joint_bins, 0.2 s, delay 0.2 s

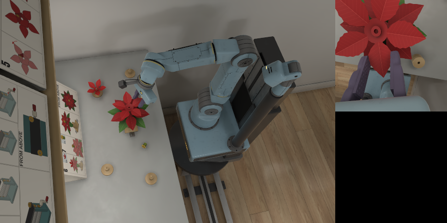R joints 11 -10 8 113 -4 65 135, 424 21 194, 39 14 -91, 33 -95 -1, 33. Torso joints 346. Camera 517 626 1337, -16 -41 -90, -97 22 8

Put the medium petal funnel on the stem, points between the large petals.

128 127 127 135 135 116 129 81 128
